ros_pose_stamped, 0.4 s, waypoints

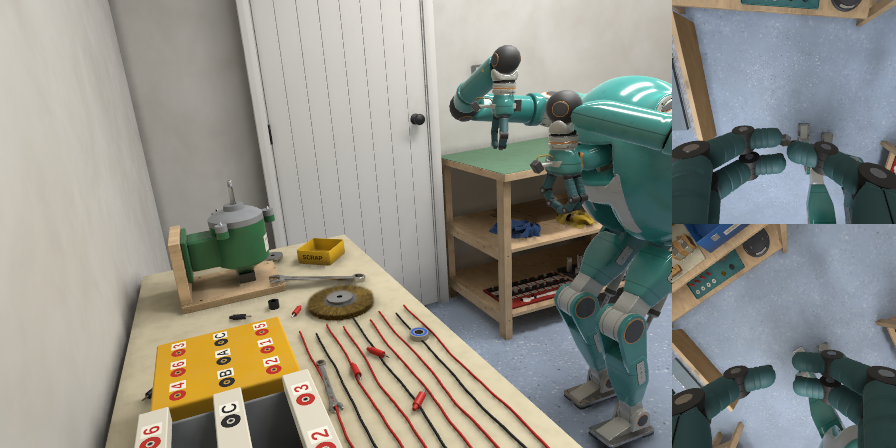R 460 10 1029, 9 0 -100, -47 -88 -4, 13, tips 0 -16 130, 12 15 131, -12 15 130. L 487 278 919, 1 1 -100, 0 -100 -1, 2, tips 0 11 130, 12 -10 131, -12 -5 129. Base. Camera 1263 1166 1282, -25 -92 -29, -95 29 -12
right_pose: {position: {x: 0.4605, y: 0.0103, z: 1.0295}, orientation: {x: -0.969, y: 0.242, z: -0.046, w: 0.010}}
right_gripper: {position: 0.0132}
right_thumb: {thumb_x: 0.0000, thumb_y: -0.0157, thumb_z: 0.1296}
right_index: {index_x: 0.0115, index_y: 0.0147, index_z: 0.1305}
right_middle: {middle_x: -0.0115, middle_y: 0.0146, middle_z: 0.1302}
left_pose: {position: {x: 0.4874, y: 0.2777, z: 0.9195}, orientation: {x: -1.000, y: 0.000, z: -0.005, w: 0.003}}
left_gripper: {position: 0.0016}
left_thumb: {thumb_x: 0.0000, thumb_y: 0.0112, thumb_z: 0.1298}
left_index: {index_x: 0.0115, index_y: -0.0098, index_z: 0.1311}
left_middle: {middle_x: -0.0115, middle_y: -0.0054, middle_z: 0.1292}
base: {forward: 0.0000, left: 0.0000, turn_left: 0.000}

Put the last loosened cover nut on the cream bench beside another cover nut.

right_pose: {position: {x: 0.4619, y: 0.0102, z: 1.0291}, orientation: {x: -0.969, y: 0.242, z: -0.045, w: 0.009}}
right_gripper: {position: 0.0137}
right_thumb: {thumb_x: 0.0000, thumb_y: -0.0151, thumb_z: 0.1295}
right_index: {index_x: 0.0115, index_y: 0.0151, index_z: 0.1306}
right_middle: {middle_x: -0.0115, middle_y: 0.0140, middle_z: 0.1302}
left_pose: {position: {x: 0.4887, y: 0.2777, z: 0.9190}, orientation: {x: -1.000, y: 0.000, z: -0.004, w: 0.003}}
left_gripper: {position: 0.0000}
left_thumb: {thumb_x: 0.0000, thumb_y: 0.0070, thumb_z: 0.1272}
left_index: {index_x: 0.0115, index_y: -0.0060, index_z: 0.1292}
left_middle: {middle_x: -0.0115, middle_y: -0.0053, middle_z: 0.1292}
base: {forward: 0.0621, left: 0.0018, turn_left: -0.003}
